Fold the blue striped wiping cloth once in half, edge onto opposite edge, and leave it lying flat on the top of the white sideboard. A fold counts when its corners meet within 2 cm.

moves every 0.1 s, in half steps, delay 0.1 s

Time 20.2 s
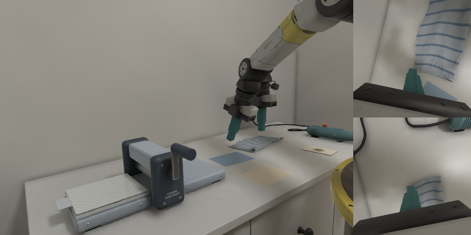C510 R589563503501600500564500423000e625444440 L548563471477593528560536429000e589465375

hold
R511488501496500505540 L500488487503500490540
R522476503493500510540 L496478475506500478540
R532466503488500514540 L493470465508500468540
R538462503485500517540 L494466456509500460540
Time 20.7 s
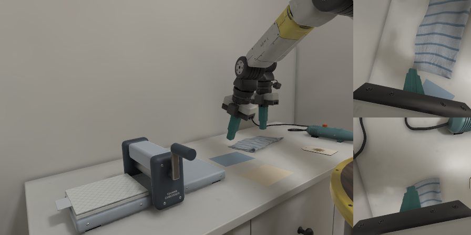C510 R591561503497600497564500423000e629444440 L547561469484594530563533430000e584461372

R542462505485500519540 L493462452510500454540
R544464504483500521540 L492462451512500453540
R544468504483500521531 L492466451512500453533
R542474505485500519500 L493472455511500456500
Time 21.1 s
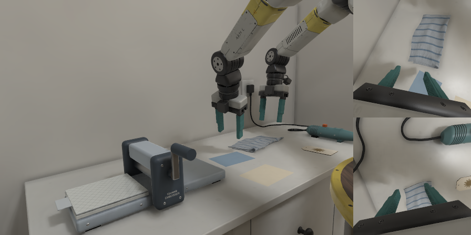C510 R599553505483598485564499423079e640447441 L546554459514592537571517432077e564453359

R534482504489500516500 L495480461509500463500
R526490500491500512500 L497486470508502471500
R514494499 L499494483505502484500
L501498494501500494500
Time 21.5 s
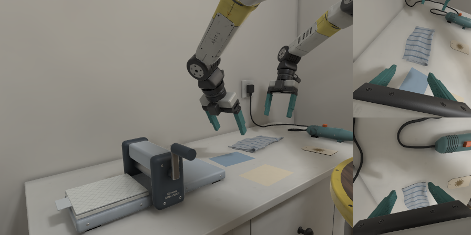C510 R607549506472593477564500423089e647453442 L544549451538582543574502432090e548454348

hold
R503498498500500500500
L502498499500500500462
L509500508502504499500
